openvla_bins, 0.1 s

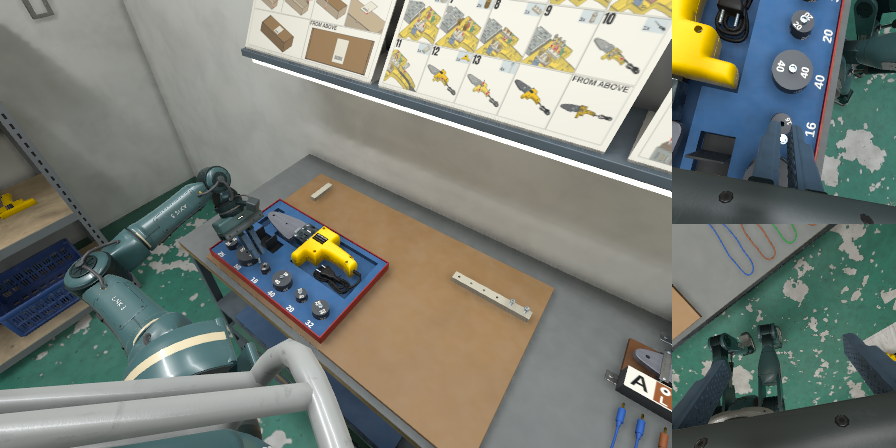R 334 356 195, 4 71 71, 46 61 -64, 110. L -201 71 872, 39 83 40, -65 55 -52, 9. Base. Camera 1561, -4 -71 -71

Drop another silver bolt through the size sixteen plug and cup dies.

128 128 128 128 128 128 255 130 129 128 128 128 128 1 128 128 128
